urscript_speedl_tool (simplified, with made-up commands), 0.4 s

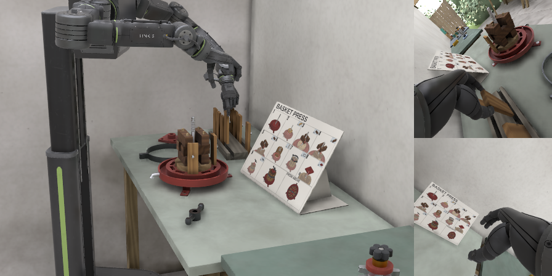R 55 397 1785, 22 96 16, 92 -26 29, 59, tips 12 4 105, 20 75 105, 6 75 106, -9 34 55, -18 33 50. L 85 671 2432, 0 100 0, -24 0 97, 20, tips 12 -16 105, 12 -62 105, 5 -36 56, -8 -33 51, -18 -33 46. Base. Camera 847, 0 31 95, 100 -1 0

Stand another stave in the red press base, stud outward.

right: speedl(in_tool([0.000, 0.000, 0.000, 0.00, 0.00, 0.00]), a=5)
right: rq_move(69)
right: set_thumb([0.000, 0.000, 0.000])
right: set_index([0.000, 0.000, 0.000])
right: set_middle([0.000, 0.000, 0.000])
right: set_ring([0.000, 0.000, 0.000])
right: set_little([0.000, 0.000, 0.000])
left: speedl(in_tool([0.078, -0.120, -0.132, -0.02, -0.01, -0.38]), a=5)
left: rq_move(239)
left: set_thumb([0.000, 0.000, 0.000])
left: set_index([0.000, 0.000, 0.000])
left: set_middle([0.000, -0.001, -0.003])
left: set_ring([0.000, -0.002, -0.007])
left: set_little([0.000, -0.001, -0.003])
set_base([0.000, 0.000, 0.000])
